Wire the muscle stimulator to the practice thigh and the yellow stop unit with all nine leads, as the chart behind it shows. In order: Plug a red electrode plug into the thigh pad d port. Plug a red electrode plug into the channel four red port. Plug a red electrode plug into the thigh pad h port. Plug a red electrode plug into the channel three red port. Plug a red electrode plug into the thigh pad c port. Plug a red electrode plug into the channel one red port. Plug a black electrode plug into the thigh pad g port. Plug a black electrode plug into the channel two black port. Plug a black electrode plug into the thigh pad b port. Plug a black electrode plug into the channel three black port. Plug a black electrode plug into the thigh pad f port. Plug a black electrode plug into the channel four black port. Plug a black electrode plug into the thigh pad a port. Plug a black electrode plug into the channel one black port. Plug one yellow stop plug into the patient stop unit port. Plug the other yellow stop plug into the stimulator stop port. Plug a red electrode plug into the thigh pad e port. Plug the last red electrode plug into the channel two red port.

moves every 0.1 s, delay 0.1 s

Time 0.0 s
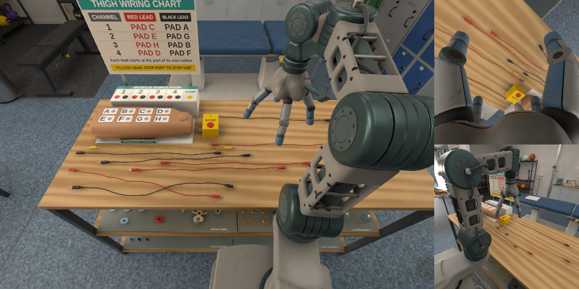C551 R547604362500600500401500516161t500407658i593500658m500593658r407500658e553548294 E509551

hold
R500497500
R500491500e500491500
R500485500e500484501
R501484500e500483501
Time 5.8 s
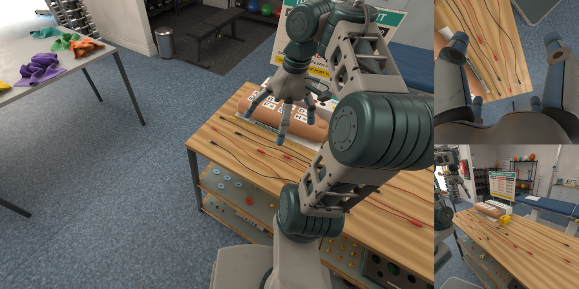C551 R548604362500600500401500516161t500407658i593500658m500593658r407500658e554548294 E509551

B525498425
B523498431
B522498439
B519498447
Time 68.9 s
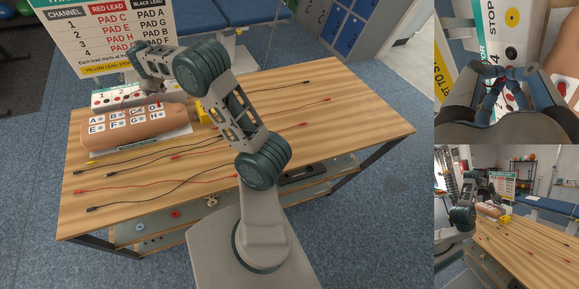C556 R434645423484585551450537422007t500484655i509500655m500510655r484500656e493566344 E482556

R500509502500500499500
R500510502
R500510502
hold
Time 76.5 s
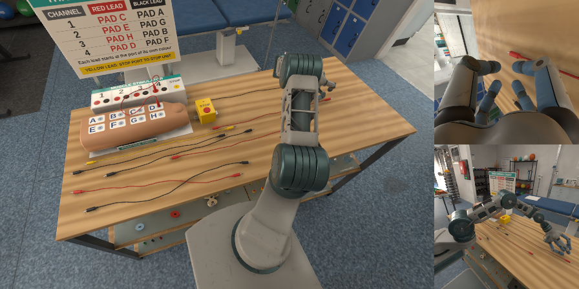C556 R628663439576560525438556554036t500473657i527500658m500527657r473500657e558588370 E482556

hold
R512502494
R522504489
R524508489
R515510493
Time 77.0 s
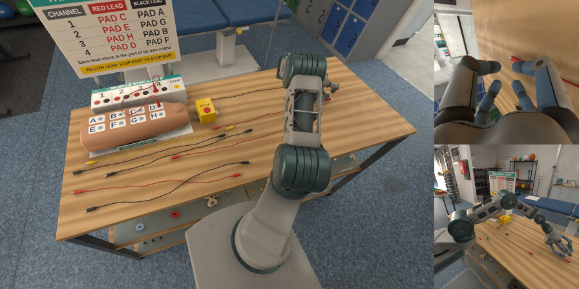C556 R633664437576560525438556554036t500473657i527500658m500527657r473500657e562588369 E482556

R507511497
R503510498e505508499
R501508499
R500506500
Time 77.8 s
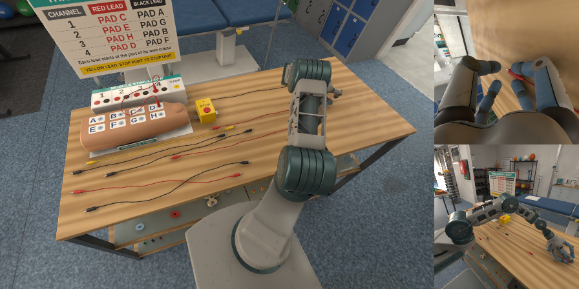C556 R637670435576560525438556554032t500473657i524500657m500524656r473500657e565591369 E482556

Rt500504500i498500501m500499502r505500500
R501508499t500504500m500505502
Rt500502500i503500501m500504502r502500500
Rt500503499i497500499m500498500r504500498
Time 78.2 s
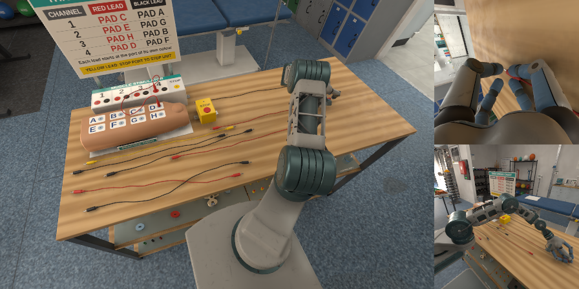C556 R637671436576560525438556554021t500479657i518500656m500518656r479500657e565592369 E482556

Rt500503499i496500499m500497500r505500498
R501507499r505500498
Ri496500499m500497499
Rt500501499r502500499
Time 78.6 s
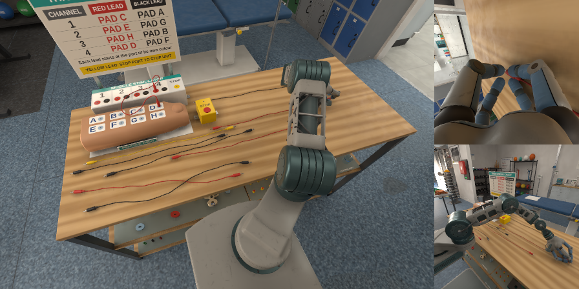C556 R637671436576560525438556554016t500483656i517500656m500518656r484500655e565592369 E482556

Rm500497499
R501503499
R501499499t500499501m500498500r499500501
R501495499i497500499
R501490499
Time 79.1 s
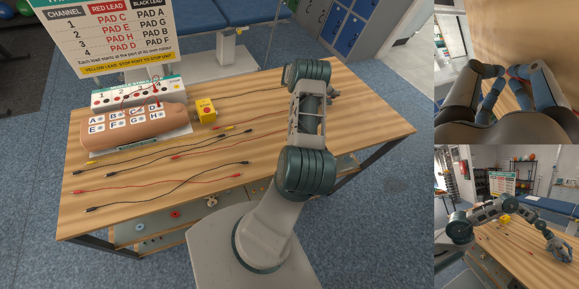C556 R637670435576560525437556554018t500482656i517500657m500519657r484500656e565591368 E482556

R501484500i496500499r501500500
R500482500t500501500
R500489500
R500496500i496500498m500495498
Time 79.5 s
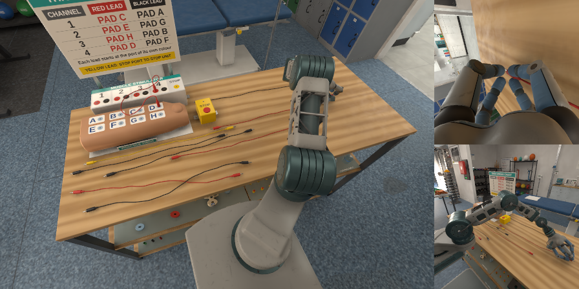C556 R637664435576560525437556554018t500483656i517500657m500519657r485500656e565588367 E482556

hold
Ri495500498
Rt500501500r501500500
R500499500
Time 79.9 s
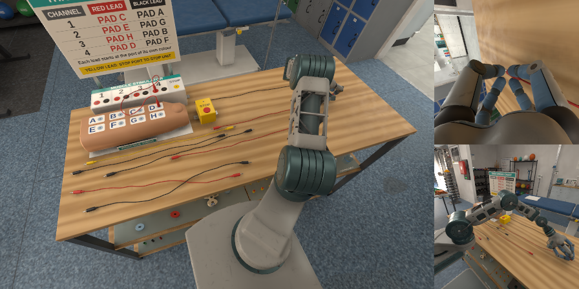C556 R637664435576560525437556554017t500483656i517500657m500519657r485500656e565587367 E482556

R500485500502500501500
R500467500504500502500
R501452498506501503500
R502447497506501503500
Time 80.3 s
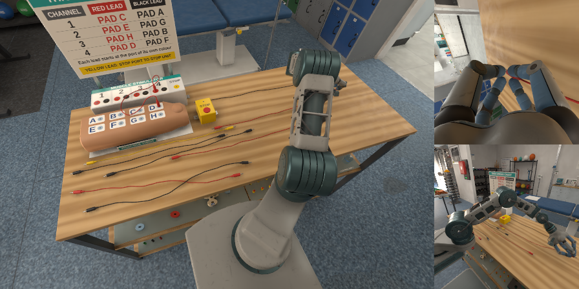C556 R637655435575561527436553556016t500484656i517500657m500519657r486500656e565582364 E482556

R507447492507502503500
R513450485508502504500
R521456476509502504500
R527465468510502504500
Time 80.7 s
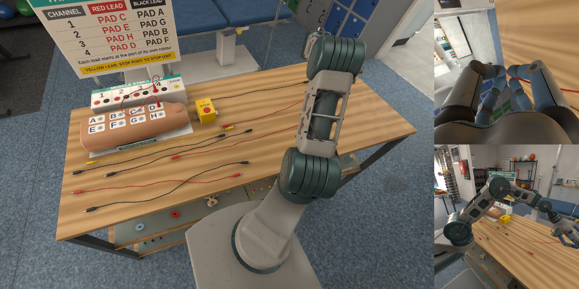C556 R641632430572561533436543563016t500484656i516500657m500519657r486500656e567568353 E482556

R532476463510503503500e522479457
R536485460509503503500
R537494459508502502500
R536499458508502502500
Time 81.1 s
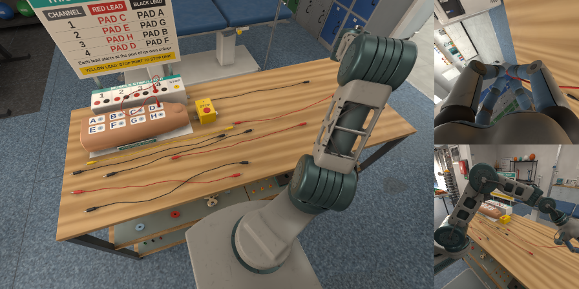C556 R655623414571559538437531571016t500484656i516500657m500519657r486500656e575559335 E482556

R530502455509503504500
R522504451510504506500
R500504455511504508500
R476502462512504511500
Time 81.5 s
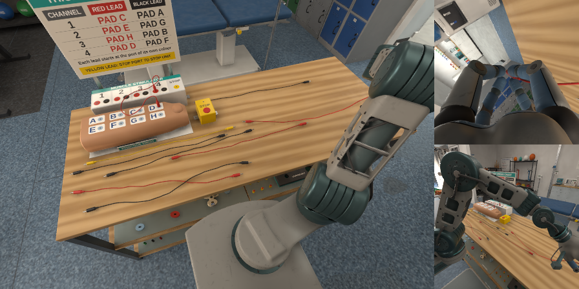C556 R666624394570558543439516578016t500484656i516500657m500519657r486500656e582554319 E482556

R458501472511504513500
R450500480509504513500
R447500487507504513500
R445499492506504513500
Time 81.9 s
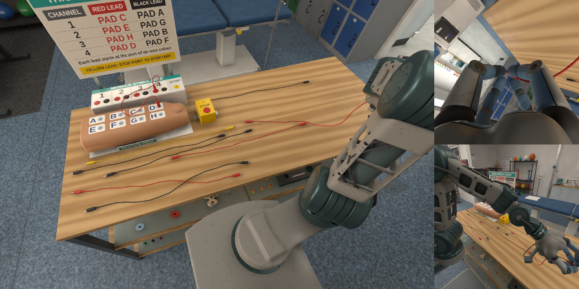C556 R648625383562562548443493582016t500484656i516500657m500519657r486500656e575548302 E482556

R446499502506504513500e483498481
R448499514506504514500
R451498523505504514500
R450498527504504513500
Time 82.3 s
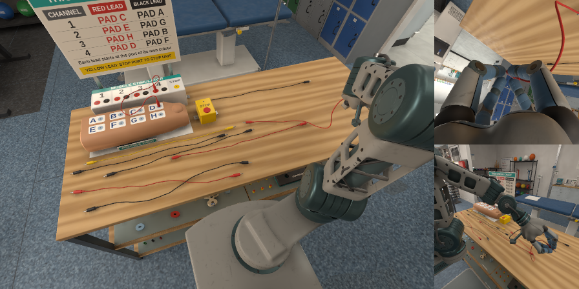C556 R625624385552568551452474584016t500484656i516500657m500519657r486500656e567546294 E482556

R450498527504504511500
R450498526504503511500
R449498524504503510500
R449498521503503509500
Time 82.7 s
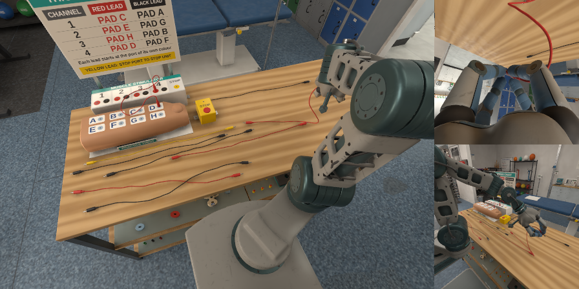C556 R603624397543573553462461584016t500484656i516500657m500519657r486500656e562546298 E482556

R447498519503503509500
R447498516502503509500
R447498514502502509500
R446498512502502508500
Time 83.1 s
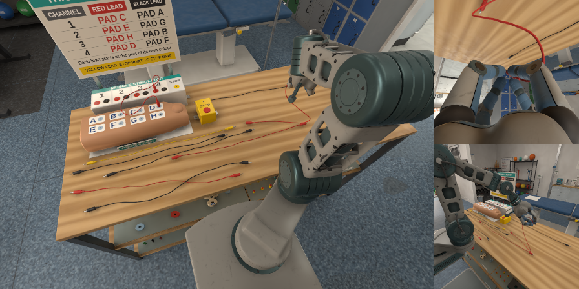C556 R580623404536576554472454584016t500484656i516500657m500519657r486500656e557546303 E482556

R445499510502502508500
R445499508502503508500
R445499506502503508500e489500511
R445499504502502508500
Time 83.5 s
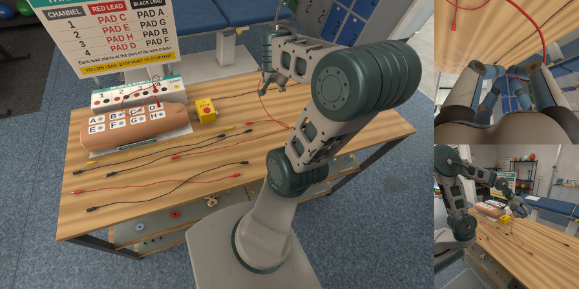C556 R557622408529578556481448583016t500484656i516500657m500519657r486500656e551546307 E482556

R445499501501502508500
R445499498501502508500
R445499496501503508500
R446499494501503508500
